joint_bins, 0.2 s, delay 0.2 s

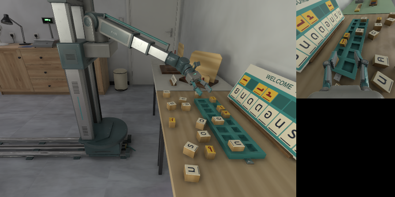R joints 26 70 102 106 105 37 98, 702 -464 85, 38 -83 -41, -92 -37 -11, 50. Torso joints 695. Base. Camera 372 -1203 421, 3 89 -46, 100 -3 1

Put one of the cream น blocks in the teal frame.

140 124 119 119 86 92 151 133 128 128 128 128
